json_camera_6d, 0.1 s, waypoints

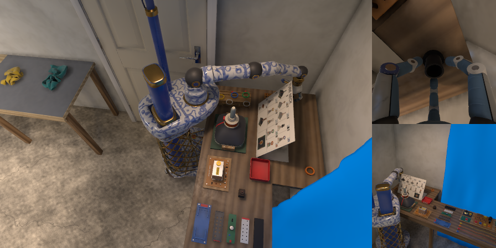R 733 -185 1622, 14 52 84, 95 -32 4, 51, tips 0 -34 147, 29 17 147, -29 17 147. Base. Camera 1366, -8 -53 -84
{"arm": {"position": [0.733, -0.185, 1.622], "rotation": [-0.289, -0.793, 0.536, 0.947, -0.319, 0.038], "gripper": 0.051, "thumb": [0.000, -0.034, 0.147], "index": [0.029, 0.017, 0.147], "middle": [-0.029, 0.017, 0.147]}, "base": [0.000, 0.000, 0.000]}

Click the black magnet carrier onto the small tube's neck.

{"arm": {"position": [0.734, -0.185, 1.622], "rotation": [-0.290, -0.793, 0.537, 0.946, -0.321, 0.036], "gripper": 0.052, "thumb": [0.000, -0.034, 0.147], "index": [0.030, 0.017, 0.147], "middle": [-0.029, 0.017, 0.147]}, "base": [0.000, 0.000, 0.000]}
